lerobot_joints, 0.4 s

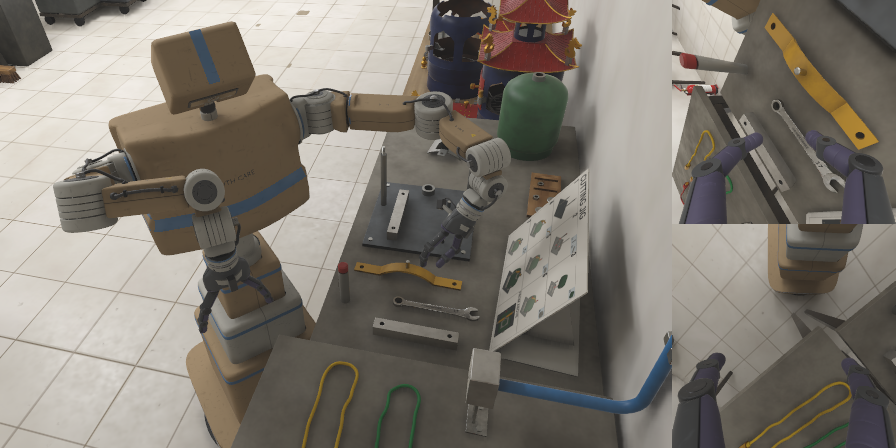R joints 121 11 -101 92 -84 28 80, 390 -123 198, 0 0 -100, 0 100 0, 126, tips 0 -74 146, 0 74 147. L joints 98 51 -101 61 -84 41 13, 427 362 111, -6 -56 -83, -6 83 -56, 47, tips 0 32 146, 0 -31 146. Torso joints 456. Base. Camera 1155 -265 1066, -67 34 -65, 50 87 -6
{"right_j1.pos": 120.5, "right_j2.pos": 10.8, "right_j3.pos": -101.1, "right_j4.pos": 92.3, "right_j5.pos": -83.6, "right_j6.pos": 27.7, "right_j7.pos": 80.4, "right_grip.pos": 100, "right_thumb_x.pos": 0.0, "right_thumb_y.pos": -74.4, "right_thumb_z.pos": 146.1, "right_index_x.pos": 0.0, "right_index_y.pos": 73.6, "right_index_z.pos": 146.7, "left_j1.pos": 98.4, "left_j2.pos": 50.8, "left_j3.pos": -101.0, "left_j4.pos": 60.7, "left_j5.pos": -83.7, "left_j6.pos": 40.6, "left_j7.pos": 13.4, "left_grip.pos": 37, "left_thumb_x.pos": 0.0, "left_thumb_y.pos": 32.4, "left_thumb_z.pos": 145.8, "left_index_x.pos": 0.0, "left_index_y.pos": -31.4, "left_index_z.pos": 146.1, "t1.pos": 456.1, "forward.pos": 0.0, "left.pos": 0.0, "turn_left.pos": 0.0}

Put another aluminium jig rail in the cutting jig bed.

{"right_j1.pos": 120.7, "right_j2.pos": 10.7, "right_j3.pos": -100.9, "right_j4.pos": 92.5, "right_j5.pos": -83.7, "right_j6.pos": 27.8, "right_j7.pos": 80.6, "right_grip.pos": 100, "right_thumb_x.pos": 0.0, "right_thumb_y.pos": -74.4, "right_thumb_z.pos": 146.1, "right_index_x.pos": 0.0, "right_index_y.pos": 73.6, "right_index_z.pos": 146.8, "left_j1.pos": 103.5, "left_j2.pos": 20.1, "left_j3.pos": -123.7, "left_j4.pos": 41.5, "left_j5.pos": -75.3, "left_j6.pos": 45.5, "left_j7.pos": 49.9, "left_grip.pos": 38, "left_thumb_x.pos": 0.0, "left_thumb_y.pos": 32.5, "left_thumb_z.pos": 145.8, "left_index_x.pos": 0.0, "left_index_y.pos": -31.6, "left_index_z.pos": 146.1, "t1.pos": 456.1, "forward.pos": 0.0, "left.pos": -0.2, "turn_left.pos": 0.0}
